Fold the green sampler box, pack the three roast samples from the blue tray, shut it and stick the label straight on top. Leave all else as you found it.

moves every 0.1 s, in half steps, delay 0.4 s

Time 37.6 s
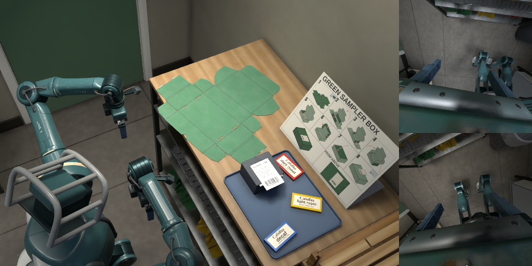C554 R467837422500600499535499406110e501795357 L438833503501600500535500406110e365798508

hold
R500496500 L500496500
R500484500e500484500 L500484500e500484500
R500470500e500468500 L500470500e500468500
R500458500e500460500 L500458500e500458500
R500450500e498456500 L500448500e500454498
R500450500e498456500 L500450500e500454498
R500458500e500458500 L500458500e500458500
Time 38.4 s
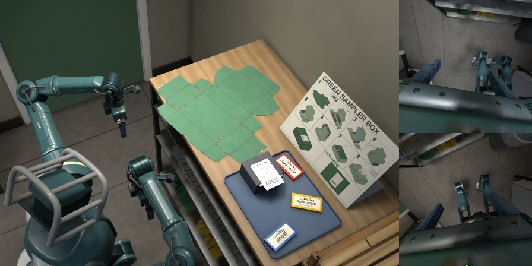C554 R467834422500600499535499406110e501793357 L438830503501600500535500406110e365797508

R500458500e500458500 L500460500e500458500
R500462500e500460500 L500462500e500460500
R500462500e500462500 L500462500e500462500
R500462500e500462500 L500462500e500464500
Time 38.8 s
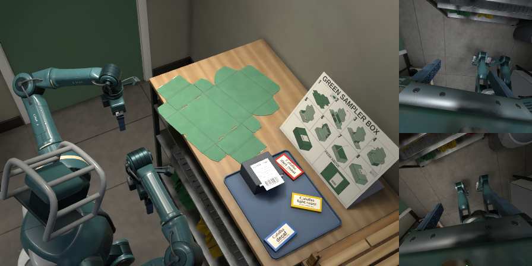C554 R467823422500600499535499406110e500784357 L438820503501600500535500406110e365787507

R500462500e500462500 L500462500e500462502
R500466500e502462500 L500466500e500462502
R500474500e504466501 L500474500e499468504
R500486500e502480500 L500486500
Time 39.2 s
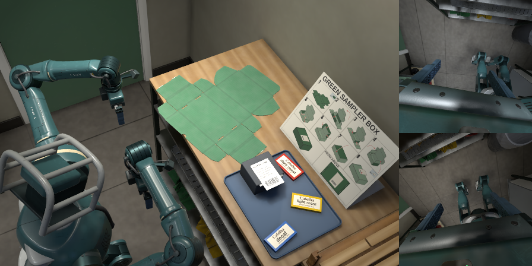C554 R467815422500600499535499406110e500775357 L438811503501600500535500406110e365778507

R500498500
hold
hold
hold
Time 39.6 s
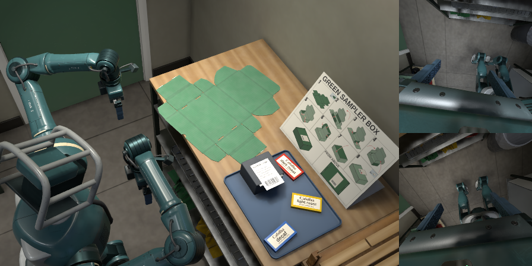C554 R467808422500600499535499406110e501766357 L438804503501600500535500406110e365770508

hold
L500500500 B501501500
B503505501
B506509502
B509512503
B511516504
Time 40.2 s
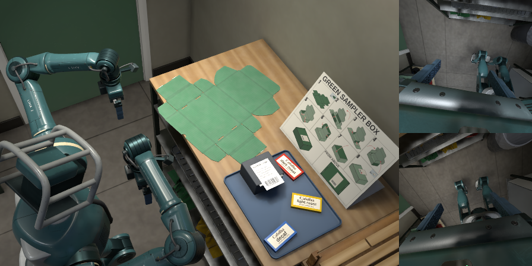C554 R467808422500600499535499406110e501766357 L438804503501600500535500406110e365770508

B513519504
B515523505
B517526506
B519528507
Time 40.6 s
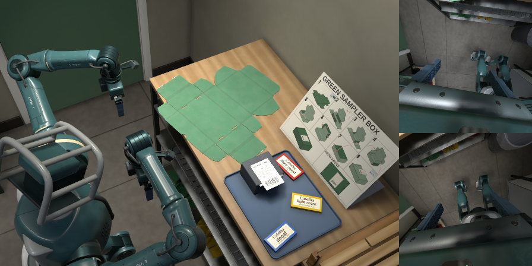C554 R468808427500600499536499407110e502766361 L438804507501600500535500406110e366770512

B521531507
B523533507
B524535508
B524536509
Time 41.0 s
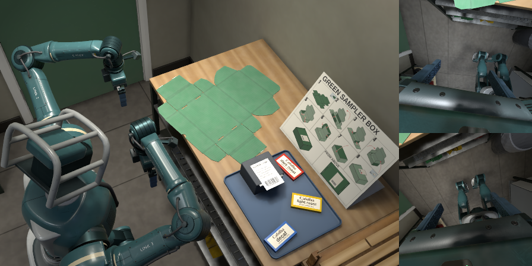C554 R470808439500600499537499407110e505766374 L439804519501600500537500407110e366770522

B525537509
B526537508
B526538508
B525538509
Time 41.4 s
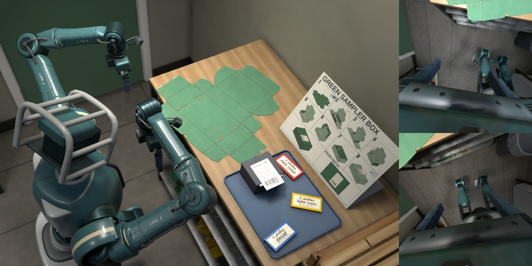C554 R473808458500600499539499408110e510766394 L440804537501600500539500408110e367770539

B525537509
B525537508
B524536508
B523533508
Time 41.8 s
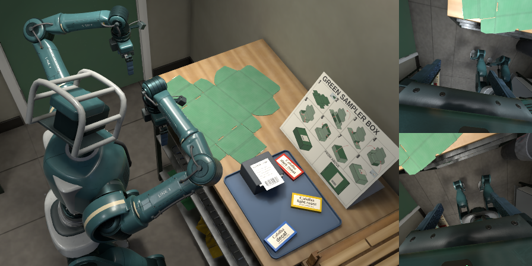C554 R475808476500600499541499409110e514766416 L441804555501600500541500409110e368770557

B521531507
B519529506
B518527506
B516523506
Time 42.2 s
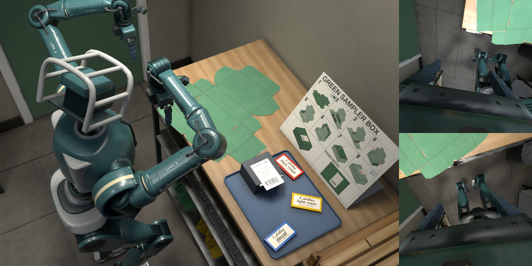C554 R478808498500600499544499410110e518766438 L441804575501600500543500410110e368770575

B514520505
B512517504
B509514503
B507510502
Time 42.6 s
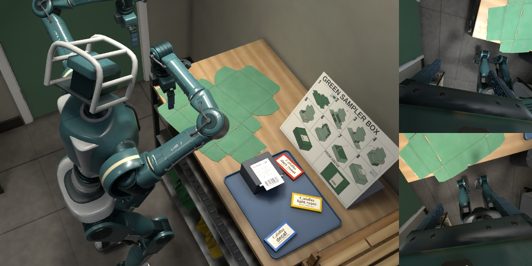C554 R479808517500600499546499411110e520766456 L441804594501600500546500411110e368770590

B504506501
hold
hold
hold
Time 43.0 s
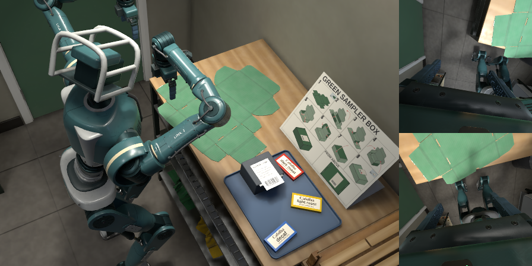C554 R480808527500600499547499412110e522766466 L441804603501600500547500412110e368770599

hold
hold
R525520482500498500460 L500500500500500500460
R551540462500494500460 L500500500500500500460
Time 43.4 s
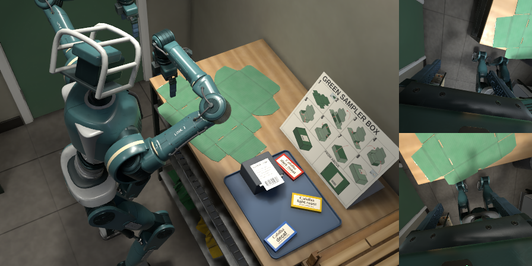C554 R480808529500600499547499412110e522766468 L440804605501600500547500412110e368770600

R563548451500494500460 L502500498500500500460
R565548450500494500460 L500500500500500500460
R567552448500494500460 L498500500500500500460
R567554448500494500460e527544423 L500500500500500500460
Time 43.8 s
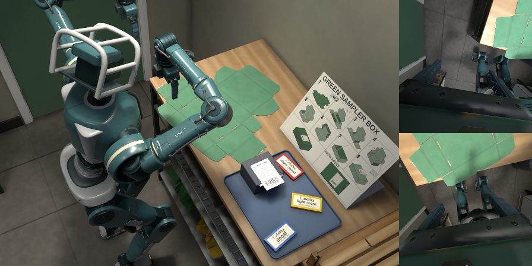C554 R482810528500600499548499412105e524767466 L440804605501600500547500412107e368770600

R569554446500494498460e519540420 L502500500500500500460
R569552446498494498460e512538423 L500500500500500500460
R569552446498494500460 L500500500500500500460
R569554446500494500460 L500500500500500500460
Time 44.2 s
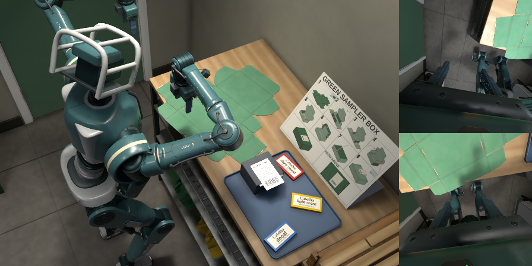C554 R498822515499600500552500415064e532777452 L440804605501600500547500412067e368770600

R569554446500494500467 L500500500500500500465
R567552448500494498500
R564548452500494498500
R560546453498494500500
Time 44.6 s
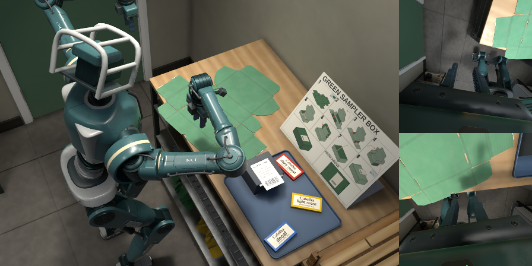C554 R513834503500600500557500417028e535787434 L440804605502600500547499412031e368770600

R556548456498494500500
R548550463500494498500
R535552473500494498500
R523554483500494500500e494512487
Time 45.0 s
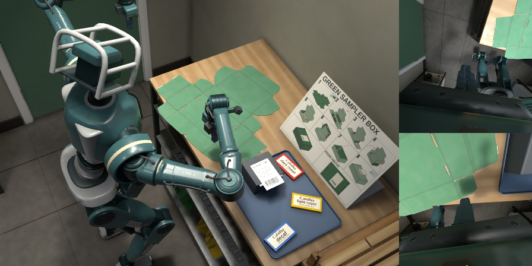C554 R526844493500600500560500420000e534796418 L440804605502600500547499412000e368770600

R511550492500494500500e497512491
R504542499500494498500
R500532500500494498500
R500524502500494500500
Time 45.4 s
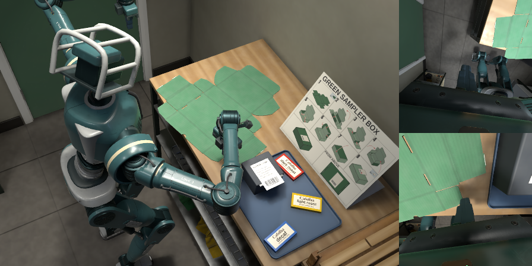C554 R537857485500600500564500423000e531802410 L440804605502600500547499412000e368770600

R500522500500496500500
R500520500
R498512500
hold
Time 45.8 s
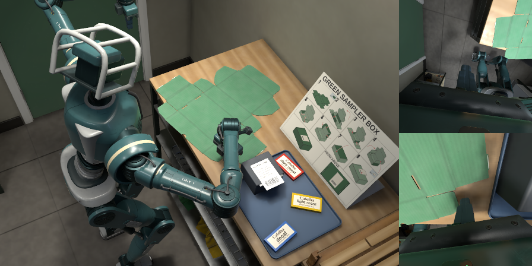C554 R538866484500600500568500427000e531804409 L440804605502600500547499412000e368770600

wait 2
L500502500500498500500
L498508502498494498500
L498514502494492497500
L500522502491490494500
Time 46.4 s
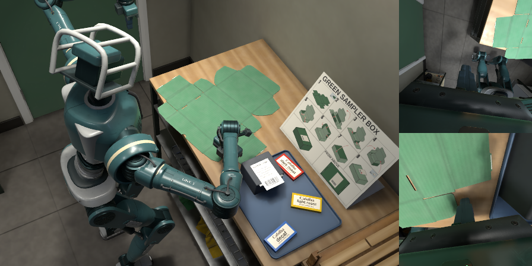C554 R538869484500600500569500427000e531806409 L440804605502600500547499412000e368770600

L500528500489486494500
L503532496489484494500
L509536491487484494500e497550518
L514540486485484494500e502560523
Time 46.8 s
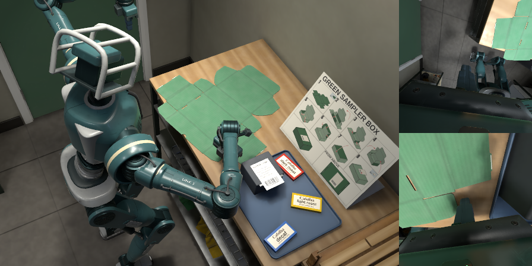C554 R538869484500600500569500427000e531806409 L440807605503600497551496414000e367772601

L521544481483484493500e508566524
L529544472483486495500e518564525
L536542465482490497500e530558527
L543538458484492499500e542558529
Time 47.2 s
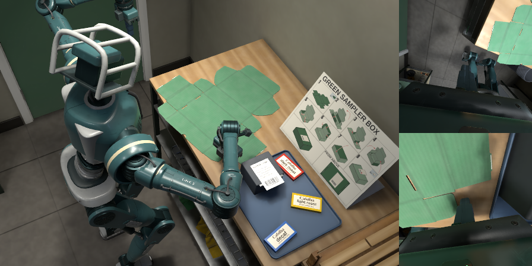C554 R538869484500600500569500427000e531806409 L441814604509599488560485422000e365782604

L549534449486494500500e554556529
L552532441490498500500
L551524437491500503500e574548528
L549520433495502505500e571508524
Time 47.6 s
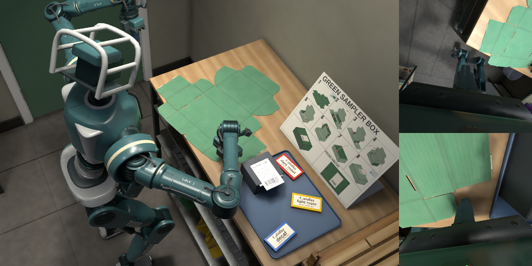C554 R538869484500600500569500427000e531806409 L448824597514596476567473431000e369796610

L543514432501504506500e570488519
L537512431505504507500e576488516
L530512438509504506500e577484510
L525510445513504506500e576476506
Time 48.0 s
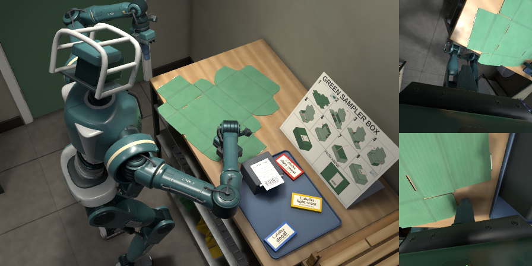C554 R538869484500600500569500427000e531806409 L459830584513594469568469434000e383808616

Re502496500 L518508452515504506500e571468501
L513510459517502505500e563464496
L507510467517502505500e556462493
L506506475517500505500e546458493
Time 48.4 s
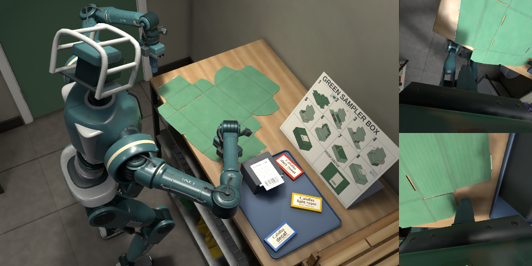C554 R538869484500600500569500427000e531806409 L467833570507596474568477430000e400806620

L503506482518500503500e540462490
L502506488514500502500e530470491
L501506492512498502500e521474493
L501504496510498502500e515478494
